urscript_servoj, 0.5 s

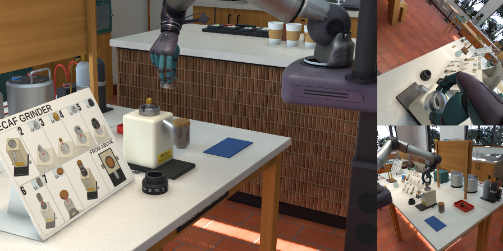R joints -29 64 -65 88 -99 -99 33, 526 20 276, -1 -1 -100, -13 99 -1, 45, tips 15 16 124, 24 75 125, 6 76 125, -10 42 56, -22 42 51. Torso joints 846. Base. Camera -216 1616 675, 37 -88 -30, -92 -39 1
servoj([-0.5008, 1.1193, -1.1324, 1.5381, -1.7255, -1.7359, 0.5677])
rq_move(135)
set_thumb([0.015, 0.016, 0.124])
set_index([0.024, 0.075, 0.125])
set_middle([0.006, 0.076, 0.125])
set_ring([-0.010, 0.042, 0.056])
set_little([-0.022, 0.042, 0.051])
set_torso([0.846])
set_base([0.000, 0.000, 0.0000])

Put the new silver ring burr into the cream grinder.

servoj([-0.4559, 1.2307, -0.9644, 1.2060, -1.8447, -1.7483, 0.4768])
rq_move(174)
set_thumb([0.016, 0.029, 0.122])
set_index([0.023, 0.069, 0.124])
set_middle([0.006, 0.068, 0.123])
set_ring([-0.011, 0.042, 0.057])
set_little([-0.021, 0.042, 0.051])
